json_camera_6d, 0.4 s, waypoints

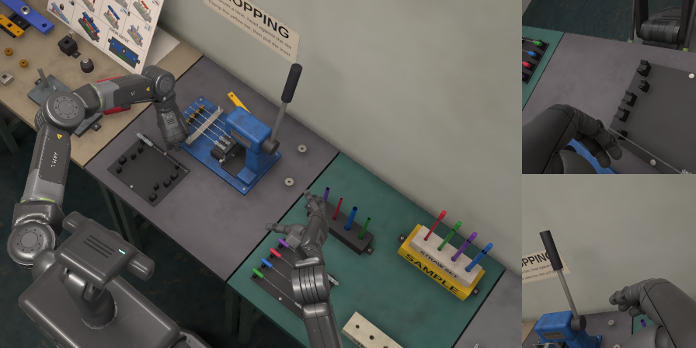R 65 84 1550, -55 -34 76, 75 -59 29, 96, tips 15 -12 123, 21 106 124, 4 106 125, -13 107 122, -28 104 102. L -261 -101 1965, -8 22 97, -36 -91 17, 15, tips 15 -32 124, 24 -62 125, 6 -62 125, -10 -40 66, -22 -39 60. Base. Camera 1799, 5 -46 -89
{"right": {"position": [0.065, 0.084, 1.550], "rotation": [-0.352, -0.732, -0.583, 0.754, -0.591, 0.287], "gripper": 0.096, "thumb": [0.015, -0.012, 0.123], "index": [0.021, 0.106, 0.124], "middle": [0.004, 0.106, 0.125], "ring": [-0.013, 0.107, 0.122], "little": [-0.028, 0.104, 0.102]}, "left": {"position": [-0.261, -0.101, 1.965], "rotation": [-0.928, 0.341, -0.148, -0.364, -0.915, 0.175], "gripper": 0.015, "thumb": [0.015, -0.032, 0.124], "index": [0.024, -0.062, 0.125], "middle": [0.006, -0.062, 0.125], "ring": [-0.010, -0.040, 0.066], "little": [-0.022, -0.039, 0.060]}, "base": [0.000, 0.000, 0.000]}

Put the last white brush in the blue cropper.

{"right": {"position": [0.065, 0.084, 1.550], "rotation": [-0.353, -0.732, -0.583, 0.754, -0.592, 0.286], "gripper": 0.096, "thumb": [0.015, -0.012, 0.123], "index": [0.021, 0.106, 0.124], "middle": [0.004, 0.106, 0.125], "ring": [-0.013, 0.107, 0.122], "little": [-0.028, 0.104, 0.102]}, "left": {"position": [-0.289, -0.093, 1.976], "rotation": [-0.991, -0.115, 0.063, 0.117, -0.993, 0.024], "gripper": 0.015, "thumb": [0.015, -0.032, 0.124], "index": [0.024, -0.061, 0.125], "middle": [0.006, -0.062, 0.125], "ring": [-0.010, -0.040, 0.065], "little": [-0.022, -0.039, 0.060]}, "base": [0.000, 0.000, 0.000]}
